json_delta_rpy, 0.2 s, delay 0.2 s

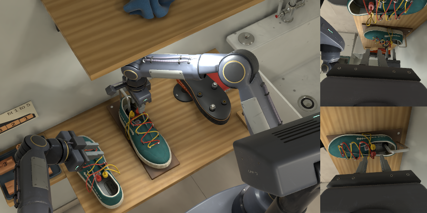R 570 -9 947, 0 0 -100, 100 0 0, 37. L 441 201 1041, 0 -71 -71, 100 0 0, 22. Base. Camera -103 317 2135, 45 -28 -85, -52 -86 1

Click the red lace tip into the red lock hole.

{"right": {"position": {"x": -28.5, "y": -31.1, "z": 24.2}, "rotation": {"roll": 3.0, "pitch": -1.5, "yaw": 11.0}, "grip": 0.55}}
